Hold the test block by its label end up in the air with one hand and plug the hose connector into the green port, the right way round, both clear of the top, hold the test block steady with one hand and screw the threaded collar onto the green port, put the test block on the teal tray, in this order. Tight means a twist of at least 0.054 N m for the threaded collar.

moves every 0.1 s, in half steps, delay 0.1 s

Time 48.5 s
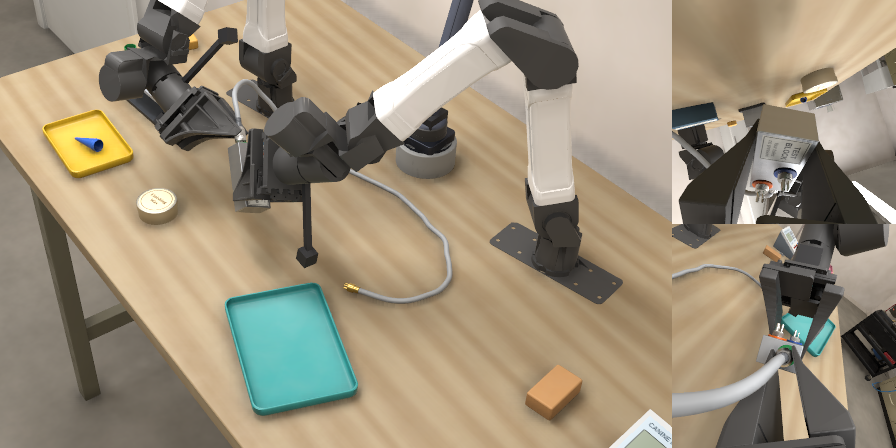C541 R466721554560531426457434438016 L468737539437549560422459452045

R501492503494500498500
R501494503496498502500
R502498501496482521500
R502500501494464542500
R498500499491448566500
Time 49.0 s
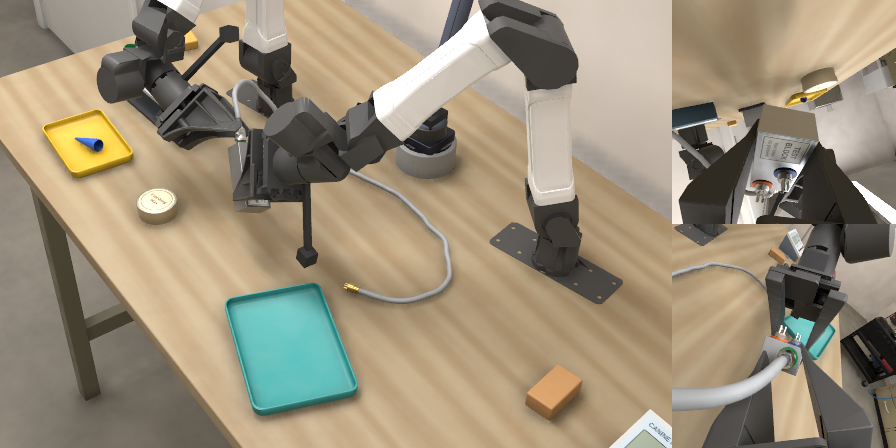C541 R467720554563533430467430437031 L468737539437549560422459452045

R501504503489434579500
R500504504490428586500
R497504505488428588500
R497502505487428589500
R493496503487428589500
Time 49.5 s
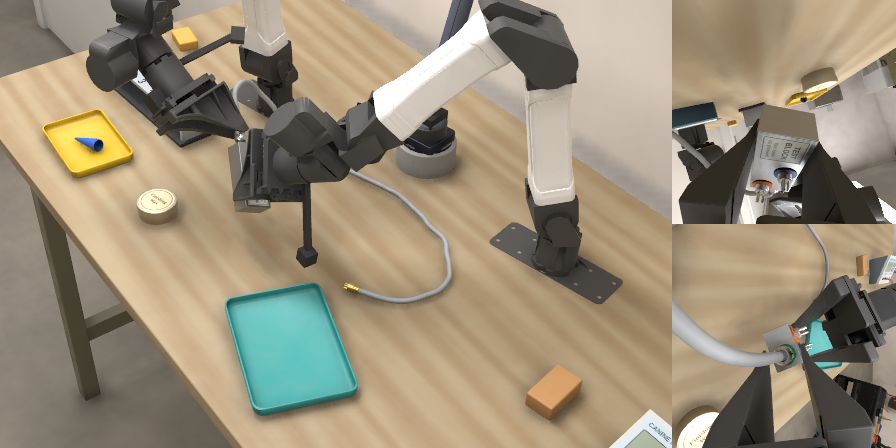C541 R467721555557572461553431450031 L468737539437549560422459452045

R492490502485430590500
R489488498482428591500
R493492500485428590500
R493496500487428589500
R493496500487430589500
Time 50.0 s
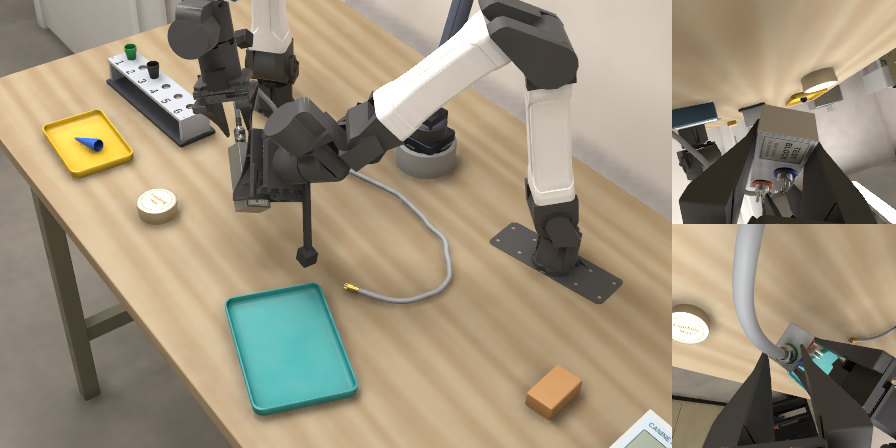C541 R465721556510596474599491506031 L468737539437549560422459452045

R494496501488430588500
R496496500488430588500
R496496500488430588500
R496496500488430588500
R496494500488430588500
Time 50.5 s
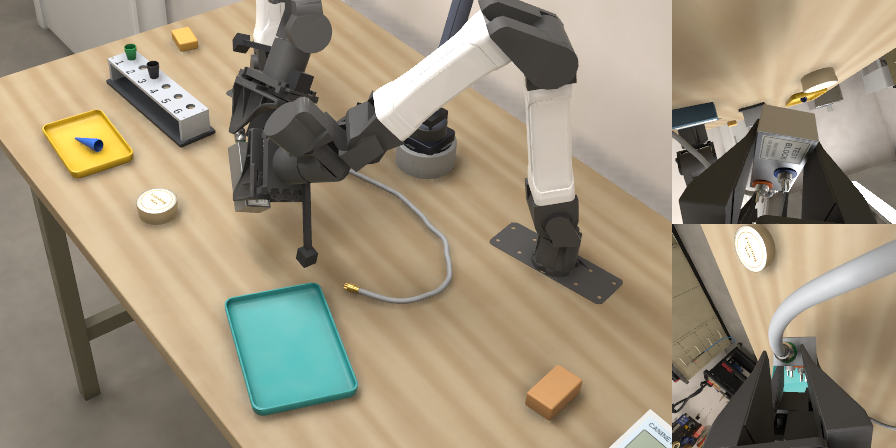C541 R464721555462581455559559556031 L468737539437549560422459452045

R496494502489434583500
R498496503491442577500
R500498504493452567500
R498500506494462553482
R497498505497478531500
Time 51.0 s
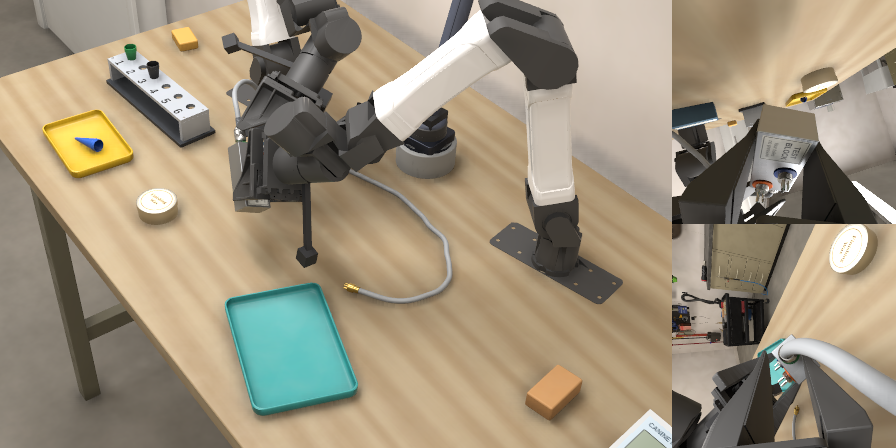C541 R464720554452546426481577561031 L468737539437549560422459452045

hold
hold
R500496500498500503500
R499496502498500503495
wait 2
R499500497501516479500
R500504496505534456500
